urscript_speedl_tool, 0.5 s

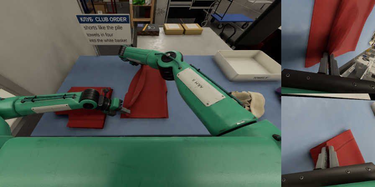R 34 500 647, 70 66 27, 72 -65 -27, 7. L -75 502 220, 71 70 1, 70 -71 0, 4. Base. Head 0 55. Camera 534, 0 82 57, 100 0 0

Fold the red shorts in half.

speedl(in_tool([-0.003, 0.042, 0.010, -0.01, -0.01, 0.00]), a=5) # right
rq_move(160) # right
speedl(in_tool([0.001, 0.042, 0.012, 0.00, 0.00, 0.00]), a=5) # left
rq_move(160) # left
set_base([0.000, 0.000, 0.000])
set_head([0.00, 0.00])
